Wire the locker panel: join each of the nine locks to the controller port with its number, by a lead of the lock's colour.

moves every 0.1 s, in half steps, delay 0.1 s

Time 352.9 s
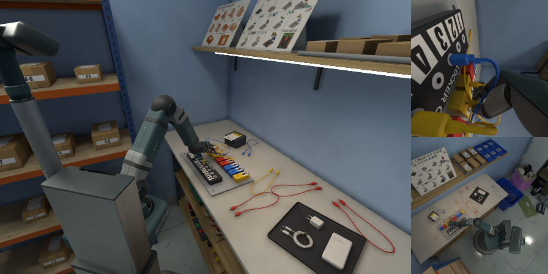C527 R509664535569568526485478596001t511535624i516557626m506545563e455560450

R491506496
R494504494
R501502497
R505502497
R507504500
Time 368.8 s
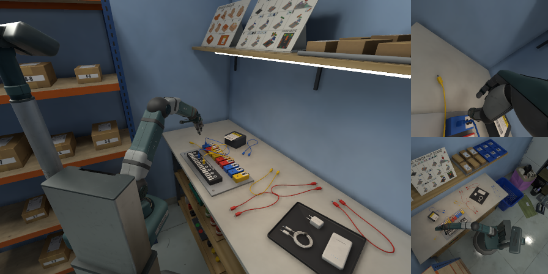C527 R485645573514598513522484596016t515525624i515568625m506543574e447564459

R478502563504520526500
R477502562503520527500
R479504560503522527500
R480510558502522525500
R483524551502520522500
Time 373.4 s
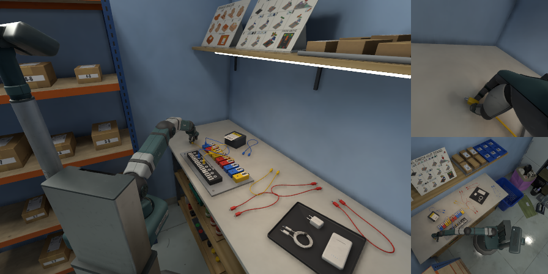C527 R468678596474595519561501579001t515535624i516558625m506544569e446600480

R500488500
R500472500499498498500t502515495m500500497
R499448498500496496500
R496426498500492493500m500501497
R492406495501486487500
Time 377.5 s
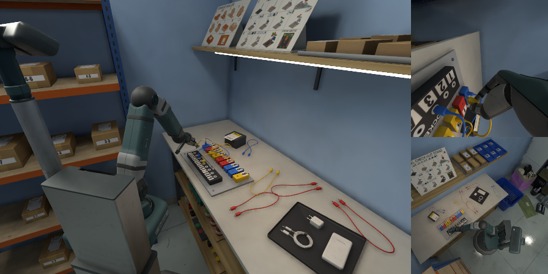C527 R481651536565569532464491593001t516535624i516558625m506545563e440548439

R501534502493496497500
R501540502493496497500
R500536500t500513496
R500526500
R500514500
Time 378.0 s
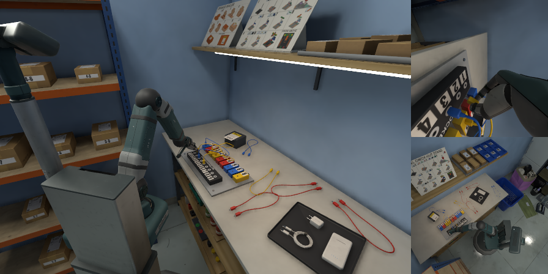C527 R481660536566569530461497592001t516535624i516558625m506545563e442551444

hold
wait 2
R501504502t500515495i503484494
R503508505
R502508503t501516495
R500508500
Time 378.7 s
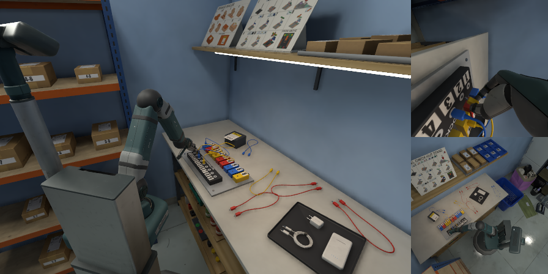C527 R481662537566569530461497592001t516535624i516557625m506545563e443553447

R499508498
R499506498
R497506499
R496508498
R495506496
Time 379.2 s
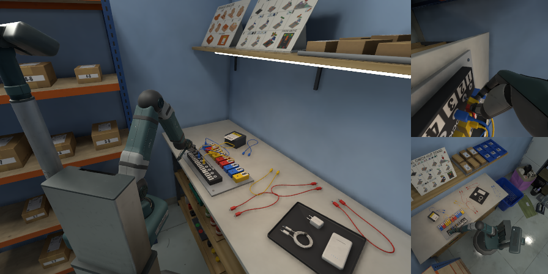C527 R481664537566569530461497592001t515535624i516557625m506545563e443554448

R493504497
R492504495
R492504495501500502500
R492504495
R491504494
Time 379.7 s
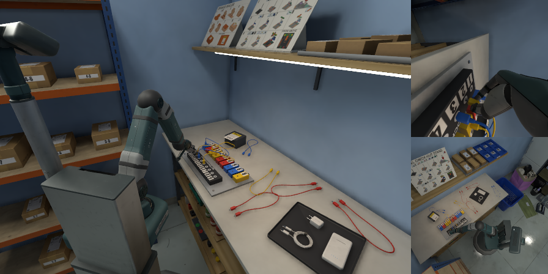C527 R479664536565569531461496592001t514536624i516558626m506545563e442554448

R490504495500498500500t505515494
R491504496
R493504497
R497502495
R501502494
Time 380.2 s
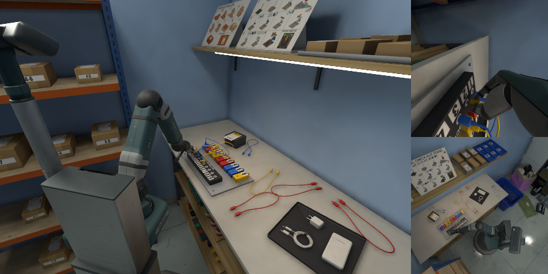C527 R477665535565569532460495591001t514536624i516558626m506545563e442553447

R505502497500502500500
R506502501
R505504504
hold
hold
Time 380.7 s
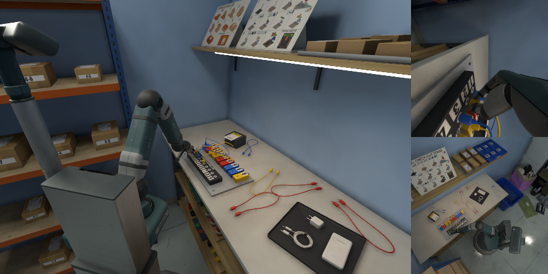C527 R478665535565569532461495592001t516536624i516558626m506545563e442554447

hold
hold
hold
hold
hold
hold
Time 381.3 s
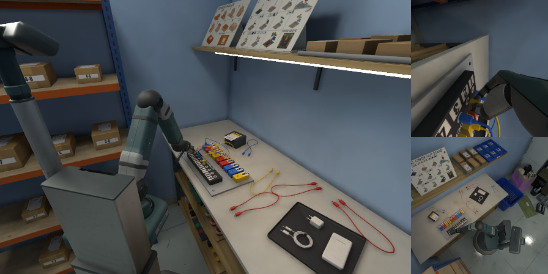C527 R478665535565569532461495592001t516536624i516558626m506545563e442554448

Rt503518494i503480492
R498502501t504524490i505474487
Rt504525490i505473487
Rt504526489
R500504500
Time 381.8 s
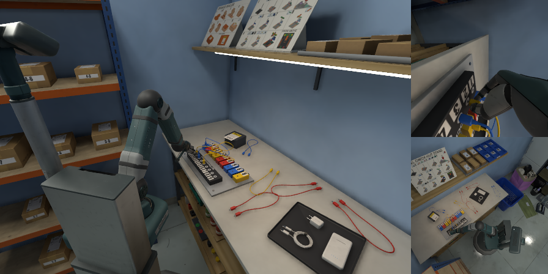C527 R478665535565569532460495592000t516535624i516557625m506545563e442554448

R502506499
R503510501
R503512501
R503514498
R503516498
R503518498
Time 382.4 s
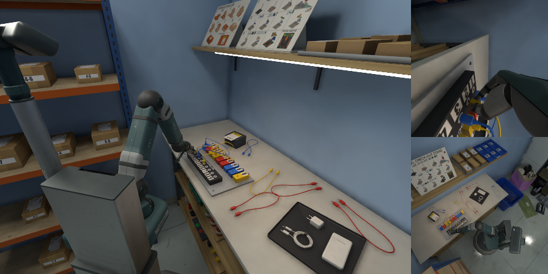C527 R478666535565568532461494592000t514536623i516557625m506545563e443554448

R503520498
R506522498
R506524498t505526489
hold
hold
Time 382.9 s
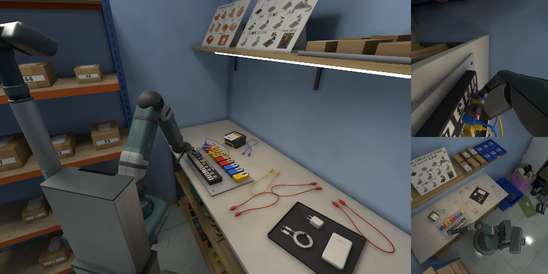C527 R479667535566568532461494592000t513537623i516558625m506545563e443555449

hold
hold
R503518498
hold
R505518497497502502500
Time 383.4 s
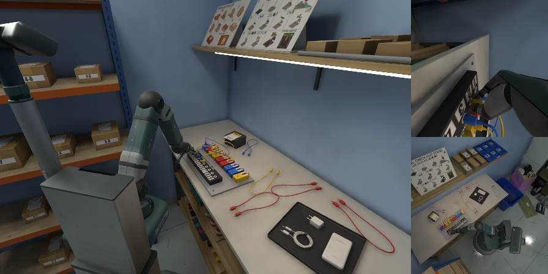C527 R478667535566568532461494592000t511538623i516559626m506545563e443555450

hold
hold
R506518498i506470485
R505520497t507526489i506469485
hold
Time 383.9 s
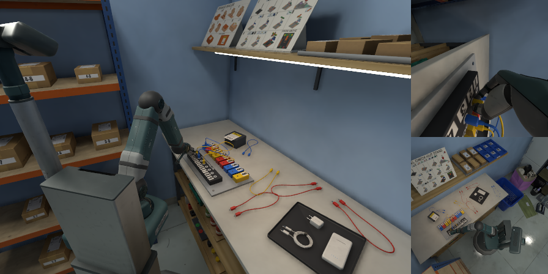C527 R478668535565569532461494592000t511538623i516559626m506545563e443555450

hold
R506518498
hold
Rt506520492i505475489
R504510500t502507498i501491497
R502504499t500499500i500501500
R502500499497500499500t500497500i500503500
R503498501t500495500i500504500
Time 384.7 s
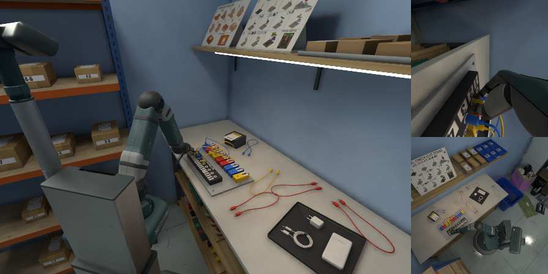C527 R478668534565569532461494592000t511538623i515561626m506545563e443555449

R501496502500500500500t503491501i500505499m500499505
R500496500m500499504
R496490498t504494501i500502499m500499508
R491482494500498500500t503494502i500499500
R485466491i500499500m500501504
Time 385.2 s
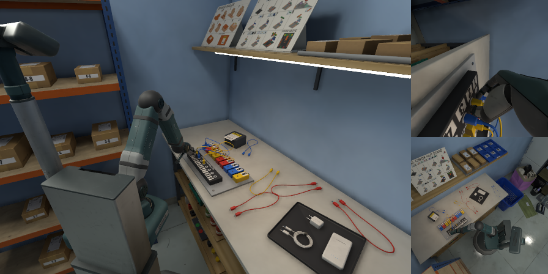C527 R478667534565569532461495592009t514532623i515567625m506544567e443554448

R478450488500496500500t501496501m500500502
R476432489500496500500m500500502
R479422489500496500500t500501500m500500502
R483424492t499502500m500500502
R486434492498498501500
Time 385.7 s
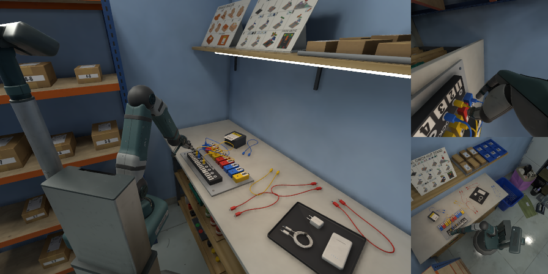C527 R473652532564569534458495591014t516526625i515566625m506543573e437546436

R490452495
R494470499500498500500
R498486501
hold
hold
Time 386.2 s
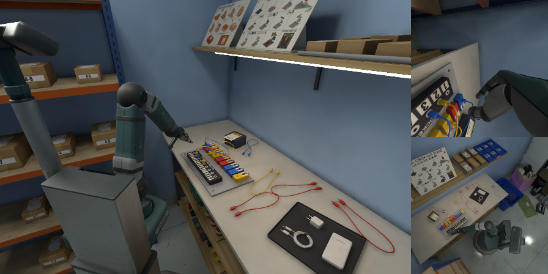C527 R470640531564569534457495590012t515528625i515566625m506543574e434542426

hold
R504498500501502502500t500497500i500503500
R507492500502506506500
R514484500503512512500
R522478501503516517500
R529476501506520520500
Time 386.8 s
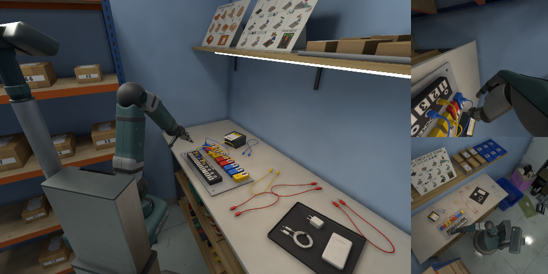C527 R471639531562571533460493591016t515525625i516568625m506543574e434542425

R536476501508524524500
R542480502508526524500
R545486500508526524500
R547490499508526524500
R549494500509526522500
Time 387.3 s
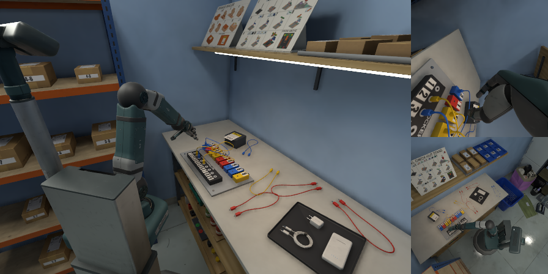C527 R480634531552581526482481597016t515525625i516569625m506543574e435542424

R549498500508526521500
R550498501508526521500
R551498499509526522500
R551500499509526522500
R551500499511526521500
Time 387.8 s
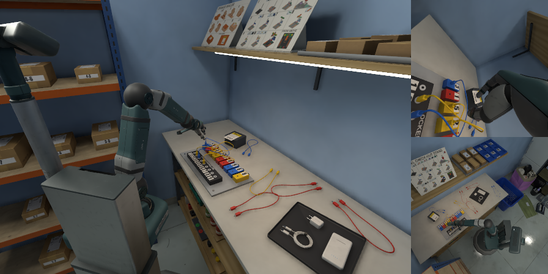C527 R494633531538590521514472595016t515525625i516569625m506543574e439543427

R551500499510526520500
R551498499510526520500
R550500497511526521500
R550500497513526520500
R550500497513526520500
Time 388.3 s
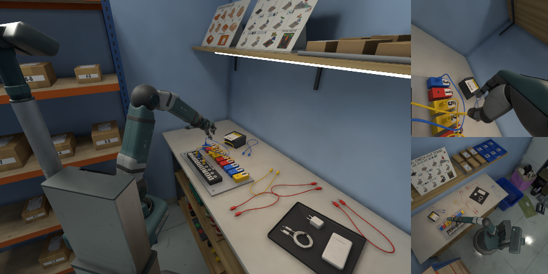C527 R507633531524594523543469585016t515525625i516569625m506543574e444545430

R548498498513526520500
R550500497513526520500
R550500497513526520500
R547500496514524519500
R547500496514524519500
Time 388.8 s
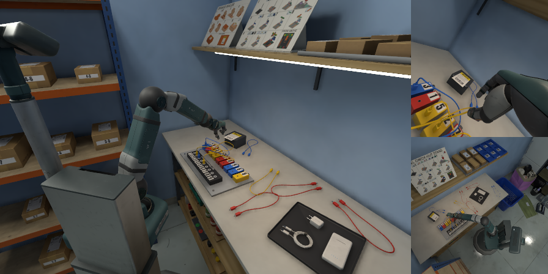C527 R519633531511595530568471567016t515525625i516569625m506543574e450548432

R547500496514526519500
R547502496514526519500
R547500496514526519500
R547500496514524519500
R546502495516524518500
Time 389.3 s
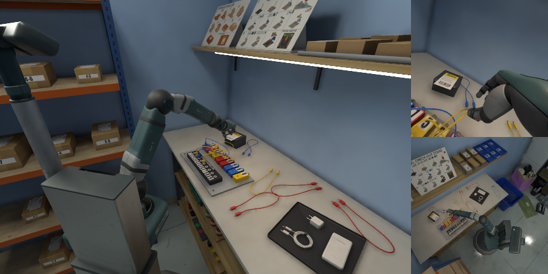C527 R531633531502591542587478545016t515525625i516569625m506543574e456551435

R546502495516526518500
R547500496516526518500
R547502496516526518500
R546502497516524518500
R540502496515522516500
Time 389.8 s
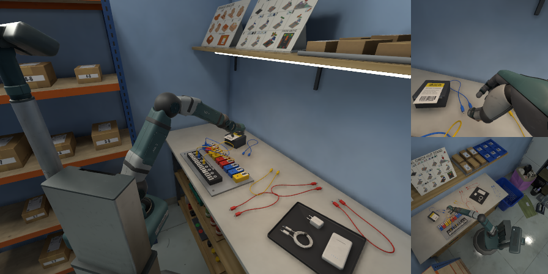C527 R544633530497583555597490520016t515525625i516569625m506543574e462555437

R535500495513518513500
R524500497508514509500
R515500498506508506500
R508500497
R503500498
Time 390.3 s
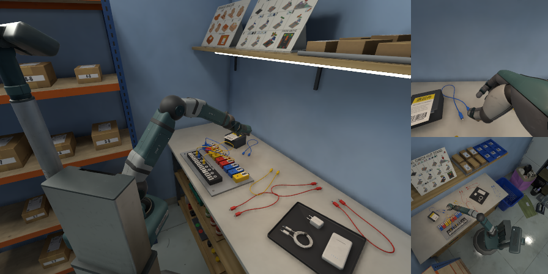C527 R551633530497577563600500505016t515525625i516569625m506543574e466557438

R502500499500500500500
hold
hold
R507508503503502501500
R517518508506504501500
R533536515510508501500
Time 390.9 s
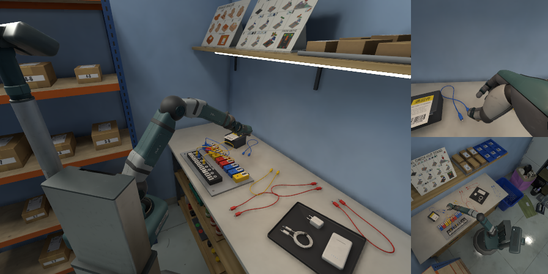C527 R552633530497576565600500503016t515525625i516569625m506543574e466558438

R547552522515512502500
R559566529521514503500
R564576531523516502500
R565578528523516502500
R560578524523514502500
